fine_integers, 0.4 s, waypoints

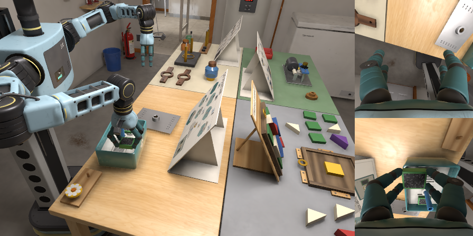R 398 -254 128, 0 1 -100, -99 10 1, 44, tips 19 -29 130, 19 31 131, -19 30 131, -19 -30 131. L 440 255 229, 0 0 -100, 0 -100 0, 112, tips 19 66 131, 19 -66 131, -19 -66 131, -19 66 131. Base. Camera 539 -890 697, 4 81 -59, 100 -3 3
39784,-25398,12781,-21004,23325,154,4370,1874,-2860,13019,1857,3129,13098,-1857,3039,13097,-1857,-2961,13104,43972,25540,22938,31405,13,-3,11170,1861,6610,13104,1857,-6607,13104,-1857,-6607,13105,-1857,6614,13101,0,0,0

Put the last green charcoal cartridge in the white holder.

39784,-25398,12781,-21033,23298,237,2907,1869,-961,12463,1857,107,12107,-1857,24,12096,-1857,-58,12123,43972,25540,22938,31419,14,-21,11170,1861,6610,13104,1857,-6607,13105,-1857,-6607,13105,-1857,6614,13101,-4432,3293,-1
